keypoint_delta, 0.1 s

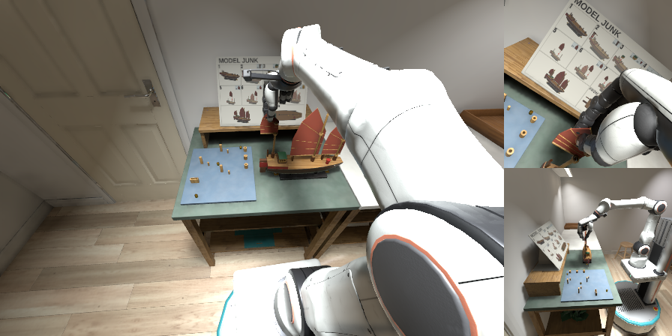R 65 354 592, -4 99 11, -7 -11 99, 0, tips 21 56 176, 33 73 178, 8 73 177, -14 60 80, -29 55 75. Base. Head -8 47. Camera 648, 0 73 68, 100 0 0

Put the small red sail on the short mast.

R500505501t504529488i497485494m500487493r500500499l501500501 B500500500
